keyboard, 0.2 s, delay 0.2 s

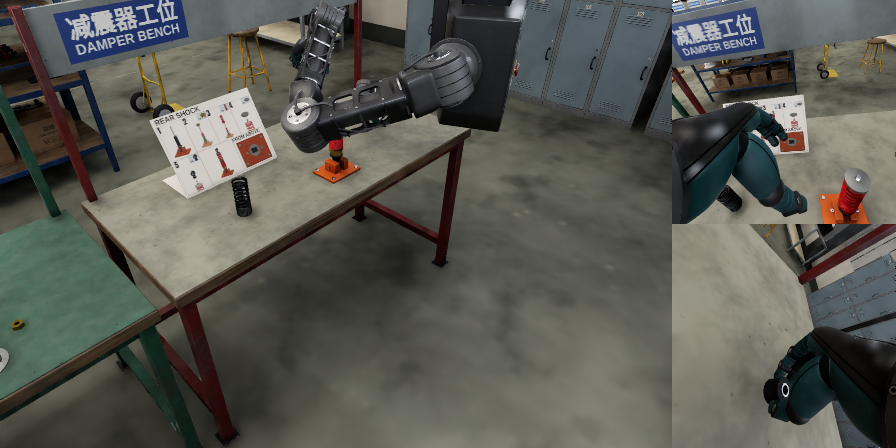R 156 870 1913, 41 91 3, -5 -1 100, 24, tips 15 23 124, 24 63 126, 6 62 125, -10 40 58. L -83 471 1447, 17 92 36, 89 2 -46, 76, tips 15 -1 124, 24 -92 125, 7 -93 125, -10 -40 66. Base. Camera 1748, -1 60 80, 100 3 0

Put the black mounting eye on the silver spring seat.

R> a10 r42 s18 k2 q8 j8 x15 ring 0 1 -1
